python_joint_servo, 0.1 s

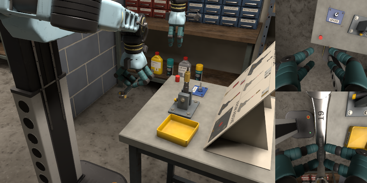R joints 92 12 -112 112 84 -70 102, 326 17 129, 0 0 -100, 100 -3 0, 10, tips 19 -13 107, 19 13 107, -19 12 107, -19 -13 107. L joints 82 88 -91 126 -95 83 -41, 364 345 190, 0 0 -100, 18 -98 0, 32, tips 19 24 131, 19 -24 131, -19 -24 131, -19 24 131. Torso joints 809. Base. Camera 682 -688 575, -38 77 -51, 90 43 -1
right.servo_j([1.614, 0.216, -1.947, 1.947, 1.468, -1.215, 1.774])
right.gripper.move(0.010)
right.move_thumb(0.019, -0.013, 0.107)
right.move_index(0.019, 0.013, 0.107)
right.move_middle(-0.019, 0.012, 0.107)
right.move_ring(-0.019, -0.013, 0.107)
left.servo_j([1.425, 1.535, -1.581, 2.198, -1.664, 1.446, -0.720])
left.gripper.move(0.032)
left.move_thumb(0.019, 0.024, 0.131)
left.move_index(0.019, -0.024, 0.131)
left.move_middle(-0.019, -0.024, 0.131)
left.move_ring(-0.019, 0.024, 0.131)
torso.move(0.809)
base.move(0.000, 0.000, 0.000)

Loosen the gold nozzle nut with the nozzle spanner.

right.servo_j([1.611, 0.244, -1.940, 1.925, 1.478, -1.221, 2.115])
right.gripper.move(0.000)
right.move_thumb(0.019, -0.004, 0.101)
right.move_index(0.019, -0.002, 0.095)
right.move_middle(-0.019, -0.001, 0.096)
right.move_ring(-0.019, 0.001, 0.096)
left.servo_j([1.426, 1.536, -1.580, 2.199, -1.663, 1.447, -0.719])
